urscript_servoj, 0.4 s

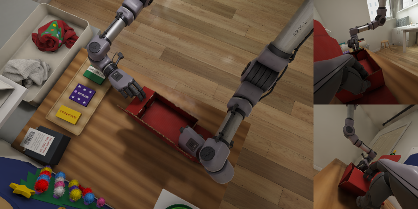R joints 3 20 86 99 -79 -89, 423 -162 63, 15 66 -74, 16 72 67, 52, tips 15 13 124, 23 80 125, 5 80 125, -11 40 66, -27 38 59. L joints 27 -4 67 47 -111 -75, 442 99 48, -38 -15 -91, 6 98 -19, 0, tips 15 -41 123, 21 -53 125, 5 -53 124, -12 -43 56, -28 -40 50. Torso joints 630. Base. Camera 656 105 890, -27 -20 -94, -53 85 -3
servoj([0.0449, 0.3461, 1.5077, 1.7306, -1.3748, -1.5520]) # right
rq_move(117) # right
set_thumb([0.015, 0.013, 0.124]) # right
set_index([0.023, 0.080, 0.125]) # right
set_middle([0.005, 0.080, 0.125]) # right
set_ring([-0.011, 0.040, 0.066]) # right
set_little([-0.027, 0.038, 0.059]) # right
servoj([0.4659, -0.0677, 1.1668, 0.8236, -1.9381, -1.3082]) # left
rq_move(255) # left
set_thumb([0.015, -0.041, 0.123]) # left
set_index([0.021, -0.053, 0.125]) # left
set_middle([0.005, -0.053, 0.124]) # left
set_ring([-0.012, -0.043, 0.056]) # left
set_little([-0.028, -0.040, 0.050]) # left
set_torso([0.630])
set_base([0.000, 0.000, 0.0000])

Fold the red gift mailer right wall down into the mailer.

servoj([0.0927, 0.2197, 1.5447, 1.5925, -1.4892, -1.4869]) # right
rq_move(116) # right
set_thumb([0.015, 0.014, 0.124]) # right
set_index([0.024, 0.080, 0.126]) # right
set_ring([-0.012, 0.040, 0.065]) # right
servoj([0.4624, -0.0664, 1.1576, 0.8271, -1.9347, -1.3094]) # left
set_thumb([0.019, -0.070, 0.109]) # left
set_index([0.019, -0.033, 0.115]) # left
set_middle([0.005, -0.041, 0.118]) # left
set_little([-0.028, -0.040, 0.051]) # left
set_base([0.000, 0.000, -0.0003])
